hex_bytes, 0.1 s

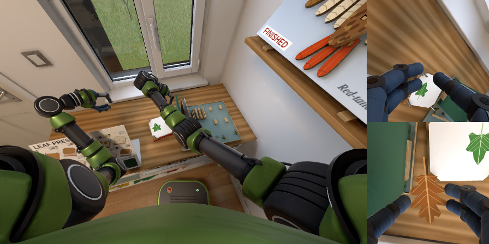R -113 630 519, 9 100 1, -90 8 -43, 44, tips 0 -31 146, 12 29 147, -12 31 147. L -411 522 434, 23 86 45, 57 -50 66, 12, tips 0 15 145, 12 -14 146, -12 -14 146. Base. Head 1 59. Camera 1597, 0 85 52, 100 0 0

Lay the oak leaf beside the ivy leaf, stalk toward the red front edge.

8B88769047AE7F982BA9A800800800800800800800800800800800800800800800E6F800800800800800800800800800800800800800800
